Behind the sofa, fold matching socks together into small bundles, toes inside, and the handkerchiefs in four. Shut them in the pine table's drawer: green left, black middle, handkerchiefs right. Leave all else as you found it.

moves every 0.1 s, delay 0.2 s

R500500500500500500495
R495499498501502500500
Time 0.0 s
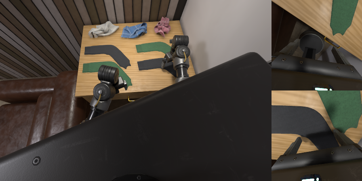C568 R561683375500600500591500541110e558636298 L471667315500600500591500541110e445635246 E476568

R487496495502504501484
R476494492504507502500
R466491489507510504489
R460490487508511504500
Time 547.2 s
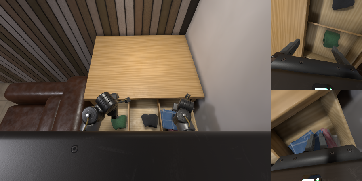C562 R578708320518596520596488473016e570642234 L472674315507596526502526404110e439642234 E500562

hold
R499501502500500500507
R499503505501500501519
R498505507501499501500
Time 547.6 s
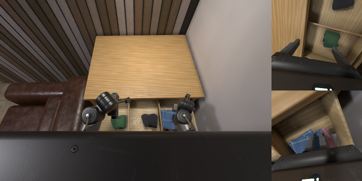C562 R578708319518596520596488474019e570642234 L472674315507596526502526404110e439642234 E500562

R497507508501499501508
R497509507
R497511506
R498511505500499500500
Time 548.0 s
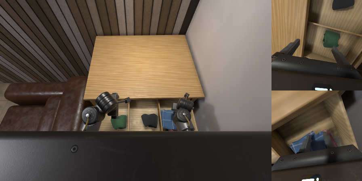C562 R577710322516596521596489475041e566642236 L472674315507596526502526404110e439642234 E500562

R498511503
R499509502
R499507500501500500503
R499504500
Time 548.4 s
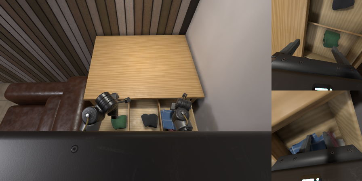C562 R576715324516596521596489476041e564642239 L472674315507596526502526404110e439642234 E500562

hold
hold
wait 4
R500502500
R500503500
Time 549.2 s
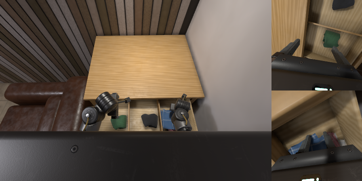C562 R576716324516596522596489476044e563642238 L472674315507596526502526404110e439642234 E500562

R500503500
R501503500
R500503500
R500503500
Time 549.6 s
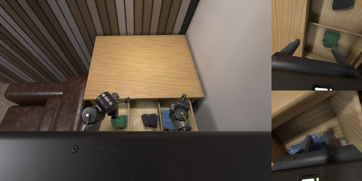C562 R576717324516596522596489476044e563642239 L472674315507596526502526404110e439642234 E500562

R500503500500500500497
R500503500499500500490
R500503500499500500490
R501503500500500500509
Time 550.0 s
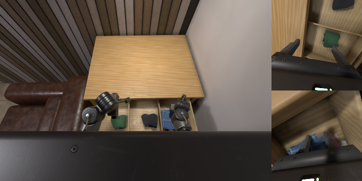C562 R576718324516596522596490476034e563642239 L472674315507596526502526404110e439642234 E500562

hold
hold
hold
hold
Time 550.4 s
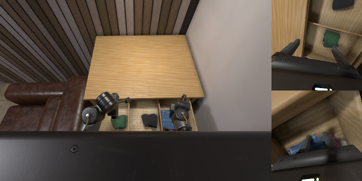C562 R576718324515596522597490476043e562642239 L472674315507596526502526404110e439642234 E500562

hold
R499503499499500499493
hold
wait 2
R502503499500501500494
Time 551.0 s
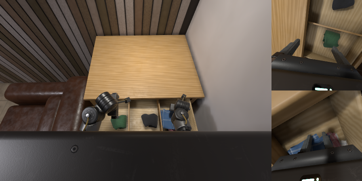C562 R576718324516596522596490476036e563642239 L472674315507596526502526404110e439642234 E500562

R503503499
R505503499500502500494
R505503499499503499500
R505503499499504499494
